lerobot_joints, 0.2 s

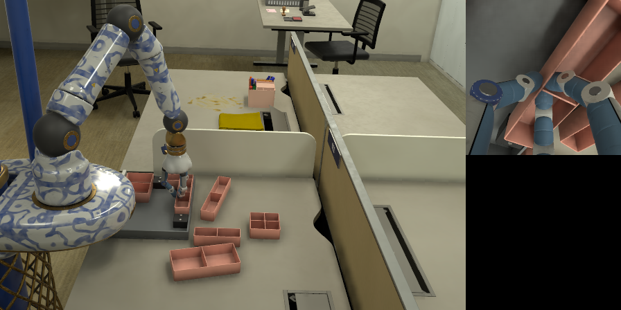R joints -59 41 -14 124 31 17 15, 318 274 797, 2 1 -100, 100 6 2, 1, tips 0 -9 146, 7 5 146, -7 4 146. Torso joints 553. Base. Camera 519 -1142 1664, -2 89 -45, 100 4 4
{"j1.pos": -59.1, "j2.pos": 40.9, "j3.pos": -14.0, "j4.pos": 123.7, "j5.pos": 31.0, "j6.pos": 17.4, "j7.pos": 15.1, "grip.pos": 1, "thumb_x.pos": 0.0, "thumb_y.pos": -9.0, "thumb_z.pos": 146.4, "index_x.pos": 6.8, "index_y.pos": 4.5, "index_z.pos": 146.3, "middle_x.pos": -6.6, "middle_y.pos": 4.3, "middle_z.pos": 146.4, "t1.pos": 553.5, "forward.pos": 0.0, "left.pos": 0.0, "turn_left.pos": 0.0}

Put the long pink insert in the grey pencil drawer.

{"j1.pos": -58.0, "j2.pos": 42.2, "j3.pos": -12.8, "j4.pos": 123.3, "j5.pos": 31.5, "j6.pos": 16.3, "j7.pos": 14.4, "grip.pos": 0, "thumb_x.pos": 0.0, "thumb_y.pos": 1.5, "thumb_z.pos": 141.3, "index_x.pos": -6.1, "index_y.pos": -4.4, "index_z.pos": 137.4, "middle_x.pos": 6.0, "middle_y.pos": -3.7, "middle_z.pos": 138.4, "t1.pos": 553.5, "forward.pos": -0.1, "left.pos": 0.1, "turn_left.pos": 0.0}
